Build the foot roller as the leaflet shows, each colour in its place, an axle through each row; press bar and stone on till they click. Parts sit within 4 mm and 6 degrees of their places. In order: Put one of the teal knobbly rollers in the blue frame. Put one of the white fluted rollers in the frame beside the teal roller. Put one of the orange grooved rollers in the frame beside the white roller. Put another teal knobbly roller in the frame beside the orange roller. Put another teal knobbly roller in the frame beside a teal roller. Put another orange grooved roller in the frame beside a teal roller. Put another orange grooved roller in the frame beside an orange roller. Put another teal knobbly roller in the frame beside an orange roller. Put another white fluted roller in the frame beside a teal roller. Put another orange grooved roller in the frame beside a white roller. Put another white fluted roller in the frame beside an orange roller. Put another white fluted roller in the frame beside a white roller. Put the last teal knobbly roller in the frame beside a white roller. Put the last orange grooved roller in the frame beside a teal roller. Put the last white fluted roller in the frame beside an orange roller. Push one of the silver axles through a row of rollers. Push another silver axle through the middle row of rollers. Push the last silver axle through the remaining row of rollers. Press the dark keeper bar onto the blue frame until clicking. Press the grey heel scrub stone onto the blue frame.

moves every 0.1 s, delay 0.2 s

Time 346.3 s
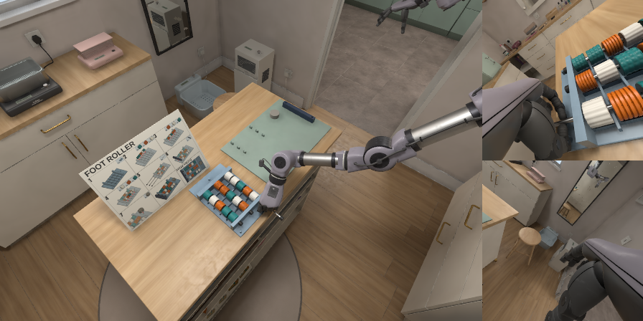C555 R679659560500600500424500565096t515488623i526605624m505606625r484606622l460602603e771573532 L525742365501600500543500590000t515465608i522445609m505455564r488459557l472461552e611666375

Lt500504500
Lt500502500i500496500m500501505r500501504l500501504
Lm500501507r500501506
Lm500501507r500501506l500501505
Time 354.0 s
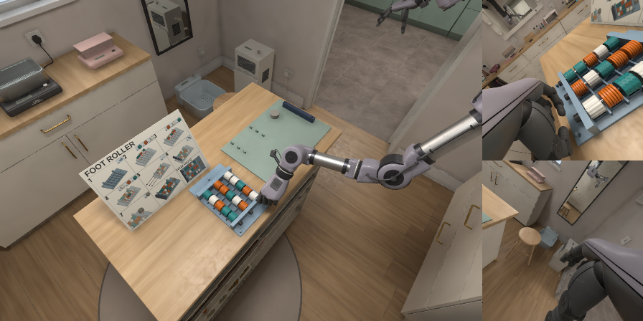C555 R679659560500600500424500565096t515488623i526605624m505606625r484606622l460602603e771573532 L526729368500600500568500574007t515469608i522438609m505457574r489460566l473462559e621672360

hold
hold
Lt500500502i500498502m500500501
Lt500506508i501490511m500499512
Lt500522516i502473516m500491532
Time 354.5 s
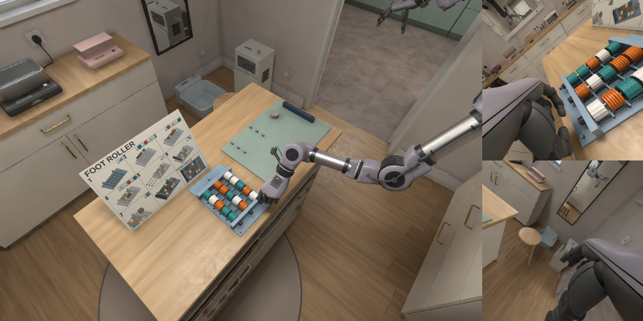C555 R679659560500600500424500565096t515488623i526605624m505606625r484606622l460602603e771573532 L526727368500600500568500574008t515470609i522437611m505457575r489460566l473462559e621672360

Lt500533514i503464511m500462546
Lt500534506i503470503m500441536
Lt500522499i501485499m500455517
Li501494499m500473502
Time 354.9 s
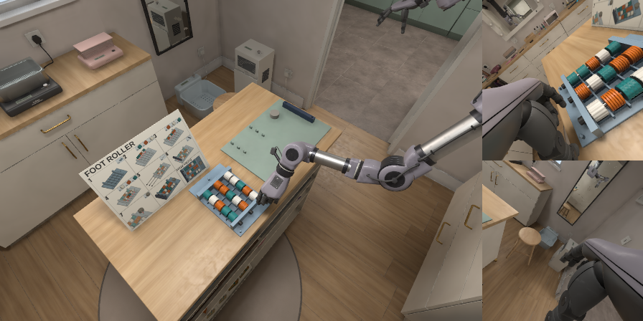C555 R679659560500600500424500565096t515488623i526605624m505606625r484606622l460602603e771573532 L526728368500600500568500574076t515502625i525400626m505422623r489460566l473462559e621672360

Lm500489499
hold
hold
L505503508500505496500t500492501i500503500m500504500
